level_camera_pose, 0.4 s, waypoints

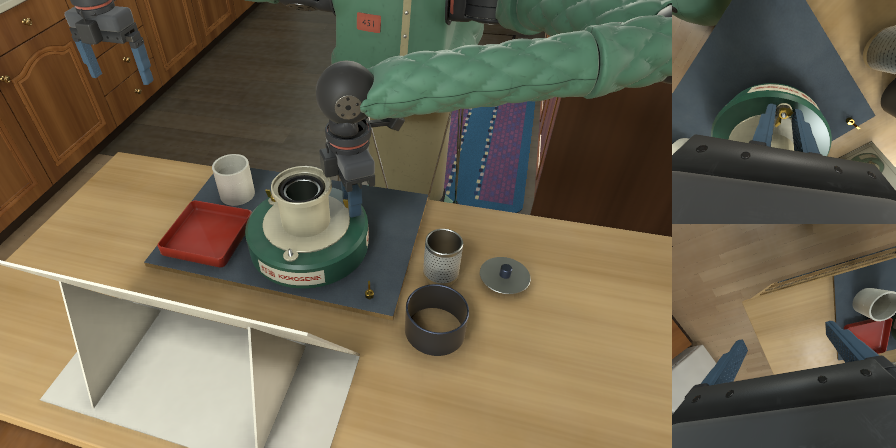R -439 439 917, 0 100 0, 94 0 -34, 110. L -8 577 668, 0 100 0, 29 0 -96, 24. Camera 663, -4 68 73, 100 6 0
R390610479500600500594500466110 L498644417500600500529500404024

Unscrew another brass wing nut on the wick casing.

L498644417500600499529500404000
